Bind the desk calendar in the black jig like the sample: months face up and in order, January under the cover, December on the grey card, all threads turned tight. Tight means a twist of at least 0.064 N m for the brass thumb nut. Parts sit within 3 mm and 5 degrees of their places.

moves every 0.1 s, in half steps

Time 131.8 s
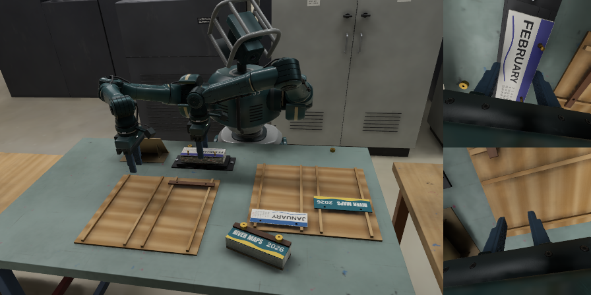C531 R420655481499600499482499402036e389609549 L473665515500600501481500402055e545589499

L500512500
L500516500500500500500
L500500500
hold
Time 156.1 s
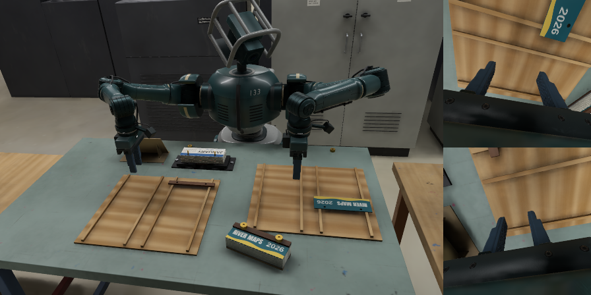C531 R420655481499600499485499401036e389609549 L550655463499600501482501402070e613602503

L587500439e532520515
L589504439498502498500e527522512
L587512439e520522508
L580528445e515522505
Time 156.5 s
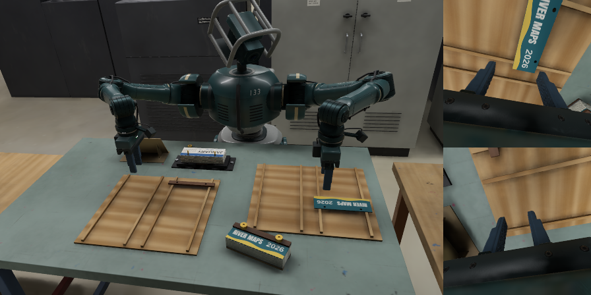C531 R420655481499600499485499401036e389609549 L569657449500600500481500402070e619606506

L569540451
L546544467
L527538482
L508522492
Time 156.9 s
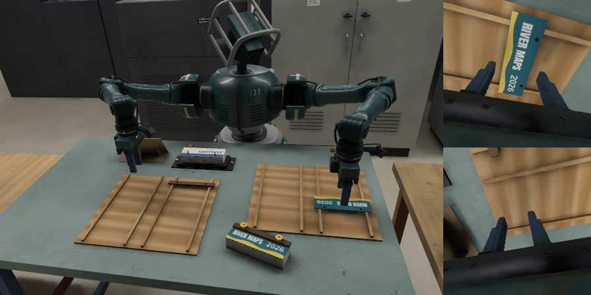C531 R420655481499600499485499401036e389609549 L578664444500600500481500402070e621611506

L502508498
hold
hold
R508496490500504500500 L500514500
